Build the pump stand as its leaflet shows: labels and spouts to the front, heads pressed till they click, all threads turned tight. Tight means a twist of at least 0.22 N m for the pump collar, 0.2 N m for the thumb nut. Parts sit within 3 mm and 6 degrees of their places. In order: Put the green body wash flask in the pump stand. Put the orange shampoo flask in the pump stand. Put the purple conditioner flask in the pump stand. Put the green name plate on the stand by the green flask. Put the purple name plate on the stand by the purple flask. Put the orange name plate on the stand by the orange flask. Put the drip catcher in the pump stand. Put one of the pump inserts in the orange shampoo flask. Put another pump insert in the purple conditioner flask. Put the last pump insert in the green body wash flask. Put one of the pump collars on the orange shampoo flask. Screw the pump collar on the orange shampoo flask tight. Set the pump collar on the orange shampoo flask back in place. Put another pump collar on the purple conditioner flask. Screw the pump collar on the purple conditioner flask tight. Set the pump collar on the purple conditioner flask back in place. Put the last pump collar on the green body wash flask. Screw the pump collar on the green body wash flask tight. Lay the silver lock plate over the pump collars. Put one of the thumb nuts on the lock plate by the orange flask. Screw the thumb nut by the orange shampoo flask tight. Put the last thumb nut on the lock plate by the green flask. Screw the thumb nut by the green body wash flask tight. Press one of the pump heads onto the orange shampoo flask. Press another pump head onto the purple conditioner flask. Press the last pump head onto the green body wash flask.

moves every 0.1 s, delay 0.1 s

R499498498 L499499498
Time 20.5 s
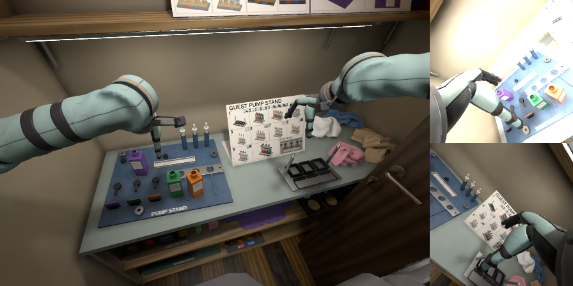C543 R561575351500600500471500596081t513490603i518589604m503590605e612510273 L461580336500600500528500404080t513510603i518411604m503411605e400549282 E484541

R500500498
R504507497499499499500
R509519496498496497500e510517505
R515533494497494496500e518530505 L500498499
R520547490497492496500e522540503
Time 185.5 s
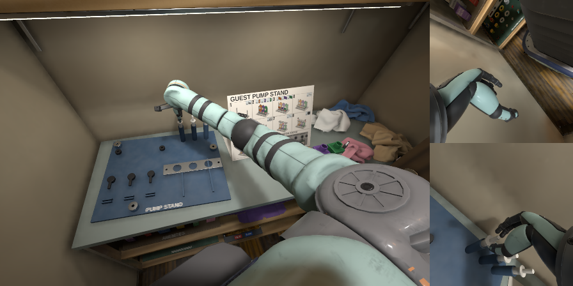C548 R461625401501600500482500598024t513521604i520557605m506558606e523582330 L428717190505585447541450424039t513496604i512425605m506464562e465614158 E469546

R501499499
hold
hold
Rt500503500i500497500m500496500
Rt500506500i500494500m500494500
Rm500494500
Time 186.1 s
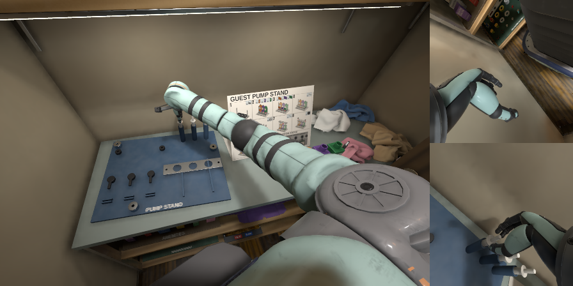C548 R461625401501600500482500598018t513524605i520555606m506555606e523582330 L428717190505585447541450424039t513496604i512425605m506464562e465614158 E469546

Rt500505500i500494500m500494500
Rt500504500i500494500m500494500
Rt500504500i500494500m500494500
Rt500505500i500494500m500494500
Rt500505500i500494499m500494499
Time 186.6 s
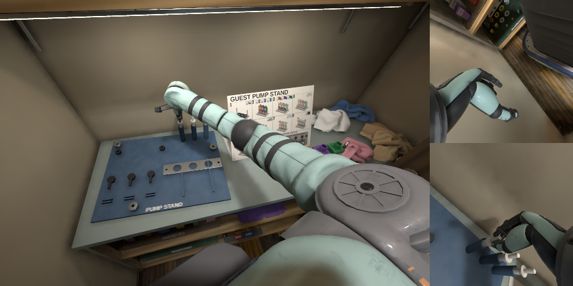C548 R461625401501600500482500598004t513530605i520547606m506546606e523582330 L428717190505585447541450424039t513496604i512425605m506464562e465614158 E469546

Rt500503499i499497499m500498499
Rt501507497i498496498m499498498
hold
Rt501509497i499494498m500497498
R500497499t501508498m500497499
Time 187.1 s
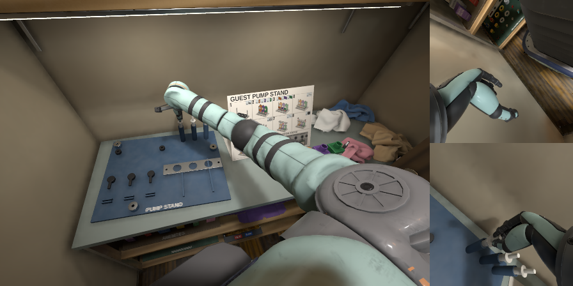C548 R461625401501600500482500598001t513532604i520546606m505544605e523582330 L428717190505585447541450424039t513496604i512425605m506464562e465614158 E469546

R500494499
R501489499
R501479499
R501469499i498493498
R501461499
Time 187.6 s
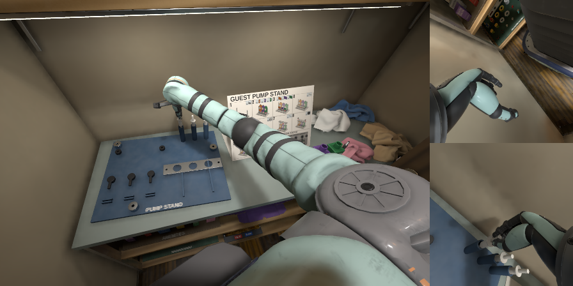C548 R461617400501600500482500598000t513532604i521545606m505543605e524580332 L428717190505585447541450424039t513496604i512425605m506464562e465614158 E469546

R500458499e501484507
R500458499t501508497
R501460499
R501469499i498495498m500497499
R501479499
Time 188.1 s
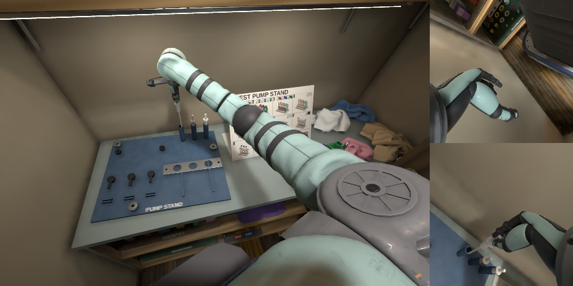C548 R461597400500600500482500598000t512533604i521545606m505542605e523572335 L428717190505585447541450424039t513496604i512425605m506464562e465613158 E469546

R500487499
R500493499
hold
R501498499
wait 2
Re504497501
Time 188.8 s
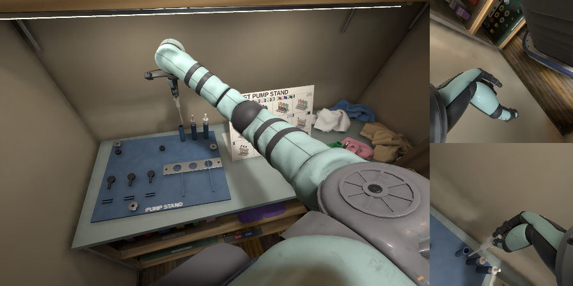C548 R461593400501600500482500598000t512533604i521546606m505541604e523570335 L428717190505585447541450424039t513496604i512425605m506464562e465613158 E469546

Re508490505
Re510486507
Re510486506
hold
Re504494501
